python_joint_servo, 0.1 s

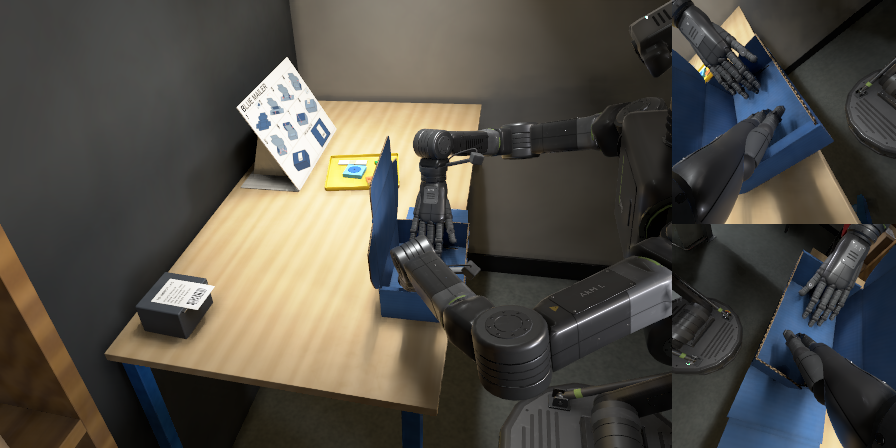R joints 64 36 -53 99 81 -97 -27, 442 -150 838, -16 -31 -94, 10 94 -33, 22, tips 56 104 74, 27 144 97, 3 138 116, -18 145 98, -40 123 85. L joints 91 43 -99 102 98 -55 -32, 451 121 805, -1 18 -98, -8 98 18, 31, tips 56 -104 74, 26 -144 97, 5 -157 97, -17 -145 97, -40 -123 86. Torso joints 224. Base. Camera 329 971 1649, 27 -78 -57, -96 -27 -9
right.servo_j([1.120, 0.625, -0.932, 1.722, 1.411, -1.686, -0.463])
right.gripper.move(0.022)
right.move_thumb(0.056, 0.104, 0.074)
right.move_index(0.027, 0.144, 0.097)
right.move_middle(0.003, 0.138, 0.116)
right.move_ring(-0.018, 0.145, 0.098)
right.move_little(-0.040, 0.123, 0.085)
left.servo_j([1.596, 0.757, -1.725, 1.777, 1.703, -0.965, -0.553])
left.gripper.move(0.031)
left.move_thumb(0.056, -0.104, 0.074)
left.move_index(0.026, -0.144, 0.097)
left.move_middle(0.005, -0.157, 0.097)
left.move_ring(-0.017, -0.145, 0.097)
left.move_little(-0.040, -0.123, 0.086)
torso.move(0.224)
base.move(0.000, 0.000, 0.000)

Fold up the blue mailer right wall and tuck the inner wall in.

right.servo_j([1.109, 0.677, -0.860, 1.741, 1.498, -1.656, -0.486])
right.gripper.move(0.019)
right.move_index(0.027, 0.143, 0.097)
right.move_middle(0.003, 0.135, 0.117)
right.move_ring(-0.018, 0.146, 0.097)
right.move_little(-0.041, 0.123, 0.084)
left.servo_j([1.599, 0.732, -1.745, 1.764, 1.683, -0.989, -0.534])
left.gripper.move(0.029)
left.move_middle(0.004, -0.152, 0.103)
left.move_ring(-0.017, -0.144, 0.098)
left.move_little(-0.040, -0.123, 0.085)
torso.move(0.223)
